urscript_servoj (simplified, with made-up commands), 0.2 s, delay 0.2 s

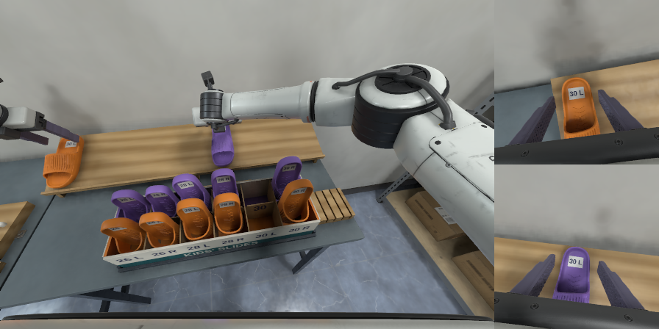R joints 93 -6 -111 63 -127 55 -98, 674 97 158, 72 11 -68, 14 -99 -1, 84. L joints 94 68 -104 57 98 -53 -4, 594 620 148, 48 8 -88, 14 -99 -1, 84. Torso joints 388. Base. Head 0 50. Camera 147 0 552, 64 0 -77, 0 -100 0
right: servoj([1.6157, -0.1118, -1.9287, 1.0943, -2.2162, 0.9645, -1.7167])
right: rq_move(88)
left: servoj([1.6346, 1.1880, -1.8185, 0.9984, 1.7178, -0.9232, -0.0722])
left: rq_move(87)
set_torso([0.388])
set_base([0.000, 0.000, 0.0000])
set_head([0.0013, 0.8727])

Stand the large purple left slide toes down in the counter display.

right: servoj([1.5517, -0.1573, -1.9484, 0.9647, -2.2231, 0.9005, -1.7571])
left: servoj([1.6337, 1.1865, -1.8187, 0.9973, 1.7167, -0.9221, -0.0703])
set_base([0.000, 0.000, -0.0005])
set_head([0.0024, 0.8731])
